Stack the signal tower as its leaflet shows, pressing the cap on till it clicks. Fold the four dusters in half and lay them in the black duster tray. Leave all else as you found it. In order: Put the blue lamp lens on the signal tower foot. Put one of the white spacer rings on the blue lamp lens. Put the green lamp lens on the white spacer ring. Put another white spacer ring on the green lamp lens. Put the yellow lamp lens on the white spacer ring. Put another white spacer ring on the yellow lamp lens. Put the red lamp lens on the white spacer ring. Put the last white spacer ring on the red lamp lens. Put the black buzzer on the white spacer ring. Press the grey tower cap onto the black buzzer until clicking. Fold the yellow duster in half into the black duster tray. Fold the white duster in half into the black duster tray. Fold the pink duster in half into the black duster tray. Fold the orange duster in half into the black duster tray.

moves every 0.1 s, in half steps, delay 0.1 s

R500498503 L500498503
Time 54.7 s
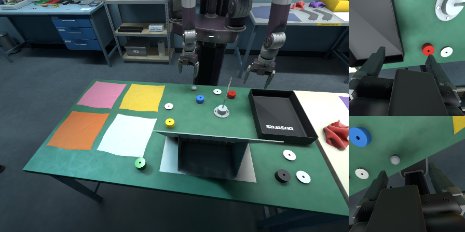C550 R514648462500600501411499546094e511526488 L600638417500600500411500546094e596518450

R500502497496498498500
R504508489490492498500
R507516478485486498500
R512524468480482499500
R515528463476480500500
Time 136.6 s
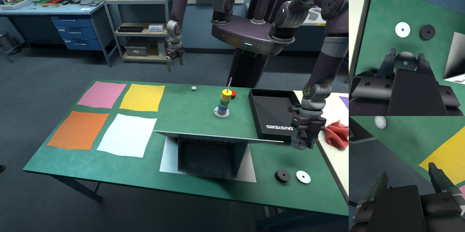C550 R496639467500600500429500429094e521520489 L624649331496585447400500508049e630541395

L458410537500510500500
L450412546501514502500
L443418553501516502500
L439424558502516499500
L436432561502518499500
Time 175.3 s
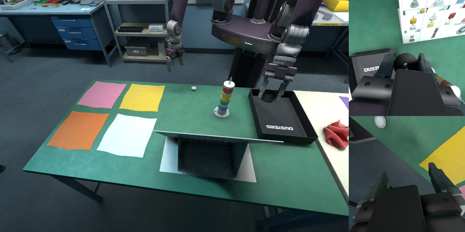C550 R496639467500600500429500429094e522521490 L586613366478587455411501546051e616503422

L437486571501524502500
L436486572501524502500
L437488576501526502500
L436490579501528502500
L438492584501530502500
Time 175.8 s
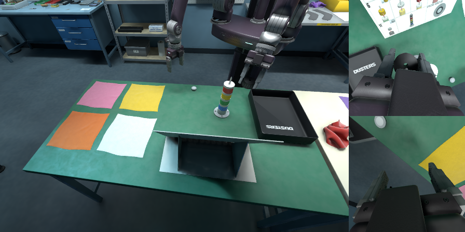C550 R496639467500600500429500429094e522521490 L570610385468587462424501565051e611499432

L440494584501528502500
L453496570500524500500
L465496551500518500500
L482496529
hold
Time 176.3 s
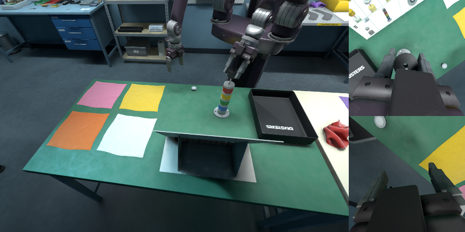C550 R496639467500600499429500429094e522521490 L558609401462587469438501579051e607498439

L500498503500502503500
hold
L501498502500500500500
hold
hold
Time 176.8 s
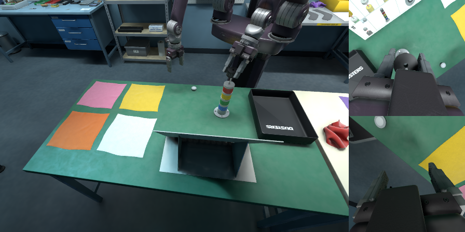C550 R496639467500600499429500429094e522521490 L557609402461587469439500579051e607498440

L500500500
L502502499
L503504500
L501506502
L501508502
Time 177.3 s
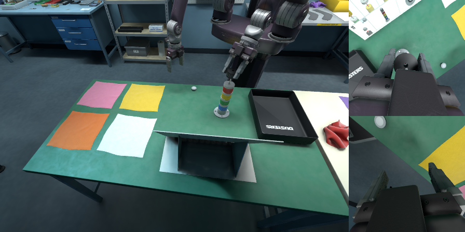C550 R496639467500600499429500429094e522521490 L557610402461587469439500579051e607498439

L501510502
L504510502
L504510502
L501510502
L501510502
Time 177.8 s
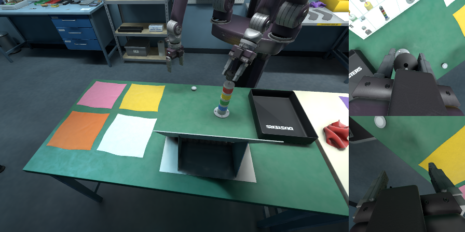C550 R496639467500600499429500429094e522521490 L557614402461587469439500579051e605500438

L501514502
L501516502
L501518502
L501520502
L501520502
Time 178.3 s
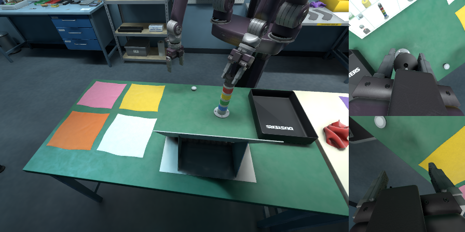C550 R496639467500600499429500429094e522521490 L557619402461587469439500579051e601503435

L501518502
L501510502
L501502502
hold
hold
L501498502500500500529
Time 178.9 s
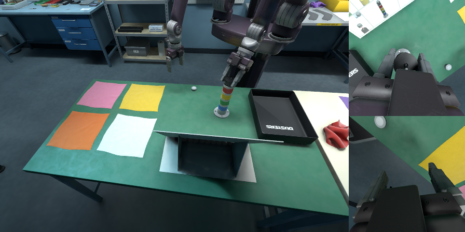C550 R496639467500600499429500429094e522521490 L557622402461587469439500579051e599506433

hold
hold
hold
L504494502
L505472503498500501500
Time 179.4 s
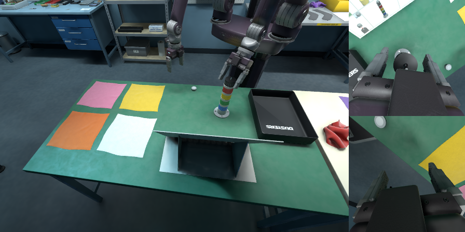C550 R496639467500600499429500429094e522521490 L557621402461587469439500579080e599505433

L507448508500500503500
L513434512
L519434513502500499497
L522458510503500492500
L521486506508504485500
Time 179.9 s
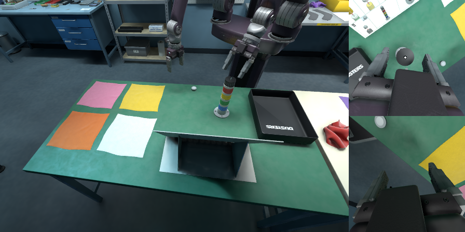C550 R496639467500600499429500429094e522521490 L560608404460587469439500579077e609497441

L520500499510508481500
L524504487507508478500
L528504478507512475500
R504498502 L529502472507518475497
R508502501 L529502469509522476500
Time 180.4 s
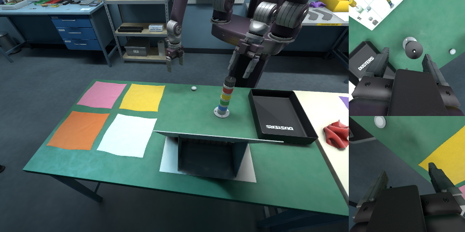C550 R496639467500600499429500429094e522521490 L566608401477595479447506585077e611496440

R513510497500500500496 L528500465509524476500
R520516496 L528502462509526476500
R524520495500500500493 L530502461508528479500
R526522493 L531504462510530484500
R529522493 L531504465509532486500
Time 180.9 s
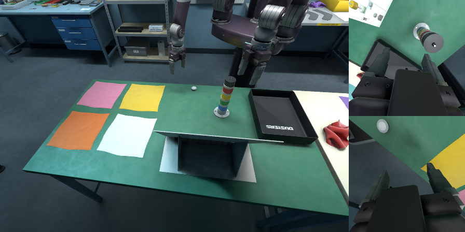C550 R500643466500600500429500429087e523523487 L574609391493599492471506596074e609499432

R529522493 L528506468509532489500
R526520493500500500495 L526510472506530492497
R526520493 L523512475503528495500
R527522495499500498497 L521512479502528496500
R527522495 L520514483503528497500
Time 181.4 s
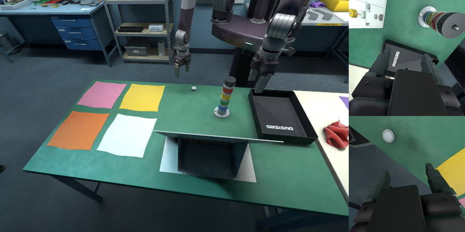C550 R507650463500600500429500429079e525527483 L580612382500600500501500600071e609503423

R526522493498500501500 L518516484502528499500
R526522493 L517516486502528499500
R527522495500500500495 L517514486500528500500
R526520493 L517516486500528500500
R526520493 L518516487500530500500
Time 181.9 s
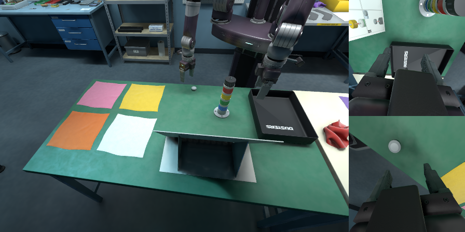C550 R514656461500600500429500429074e527531478 L585617378501600502527498596071e609507418

R527522495 L516518488500530500500
R527522495499500498495 L515518490500528500500
R526522493 L514518488498530501500
R524522495500500500497 L512518489498530501500
R524522495 L512520492498530501500
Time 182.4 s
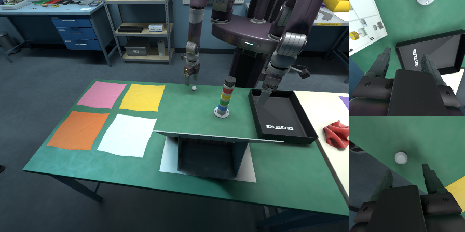C550 R522663459500600500429500429066e531538472 L589623374501600502556498583071e610511412

R526520493 L512520492496530501500
R522516494 L509516495496524501500
R514510498 L506510498498516501500
R508506501 L503504500498508501500
hold
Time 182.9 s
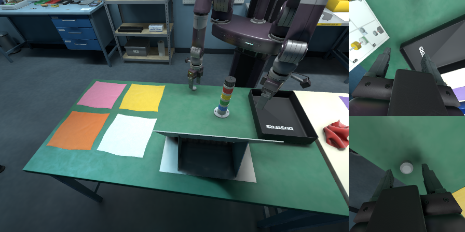C550 R526668458500600500429500429066e533541469 L591627372500600500571500570071e610513410

hold
R500498503
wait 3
L500498503
R503498503
hold
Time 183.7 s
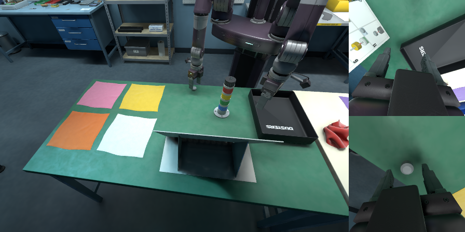C550 R526668458500600500429500429066e533541469 L591627372500600500571500571071e610513410

hold
hold
R500508503 Le501508507
R498520504
R497528505
R495532504
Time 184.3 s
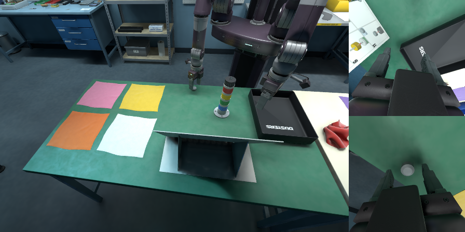C550 R527670458500600500429500429066e533544469 L591627372500600500571500571071e611514411

R497530503
R498520501 L500498503
R500508503
hold
hold
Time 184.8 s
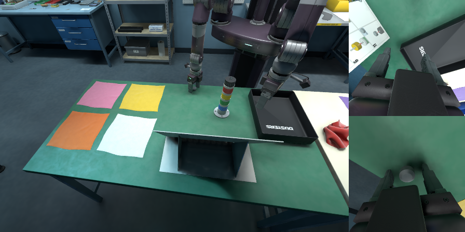C550 R526676458500600500429500429066e532550468 L591627372500600500571500571071e611514411

R501500502498500501460
R501500502498500501460
R500498503500500500460
R500498503500500500466
hold
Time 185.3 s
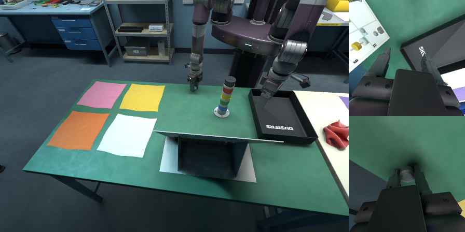C550 R526676458500600500429500429033e532550468 L591627372500600500571500571071e611514411

hold
R501494502 L500494503
R501482502e500484500 L500482503e499486498
R500466503e498470501 L500466503e499468498
R500454503e498456501 L501452502e500458500
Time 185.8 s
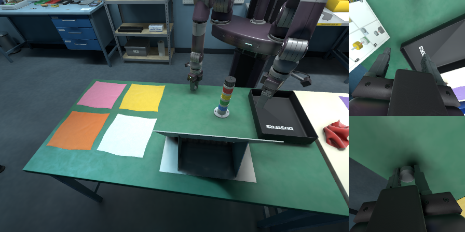C550 R526674458500600499429499429033e532548468 L591624372500600500571500571071e611513411

R500448503e500452503 L503448503e500456503
R501450502e501454502 L501450504e498458501
R501456502e500460500 L500456503e499460498
R500460503e499462498 L500460503e497462497
R500462503e499464498 L500462503e497462497
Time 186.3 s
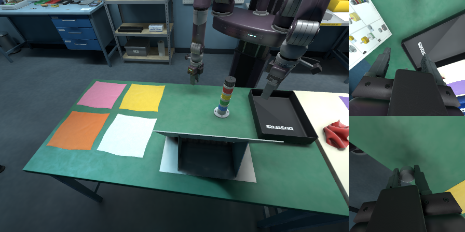C550 R526661458500600499429499429033e532536468 L591611372500600500571500571071e611501412

R501472502e497474497 L500470503e496468493
R501486502
hold
hold
hold
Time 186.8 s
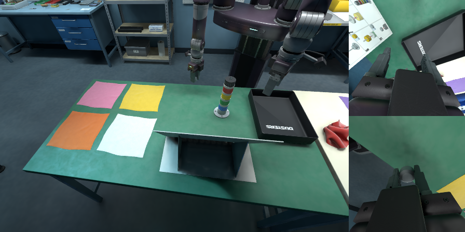C550 R526657458500600499429499429033e532530468 L591607372500600500571500571071e611494411

hold
R503474497
R508446493e511450501 Le499502498
R514422485e518428503 Le499504498
R518406479e529418509 Le498502501
R522402473
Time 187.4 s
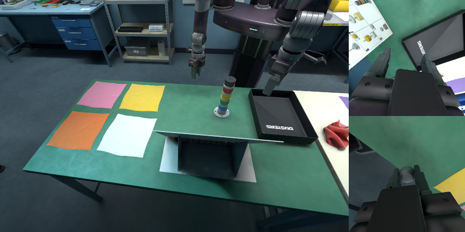C550 R527647456499600499429499429033e534520468 L591607372500600500571500571071e611494411

R523408472
R525416468
R527424464
R527434461
R528442459
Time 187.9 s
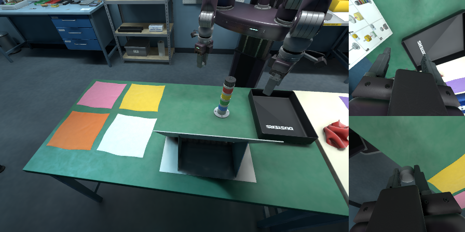C550 R534621446499600499429499429033e547499474 L591607372500600500571500571071e611494411

R531452457
R533464455
R533476455
R533486453
R536492447499500498500
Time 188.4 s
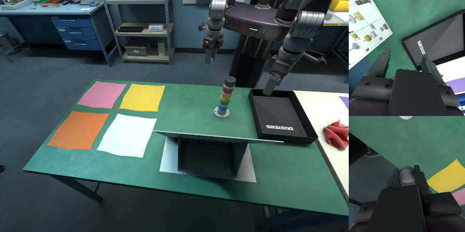C550 R542611434499600500429499429033e554497472 L591607372500600500571500571071e611494411

R541494443
R542494439
R546494434
R549496431
R549496431
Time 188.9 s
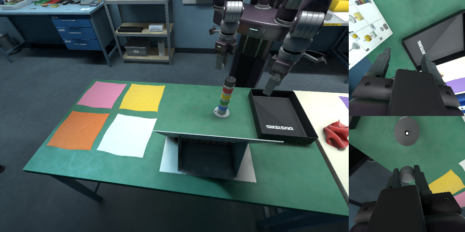C550 R553610418499600500429500429033e560503466 L591607372500600500571500571071e611494411

R539498445
R525498462
R513498481
hold
hold
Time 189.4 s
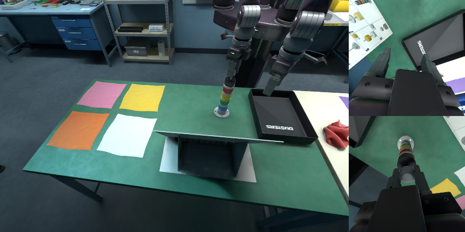C550 R561610404499600500429499429033e565510460 L591607372500600500571500571071e611494411

hold
hold
hold
R501500504
R503504503
R503506503
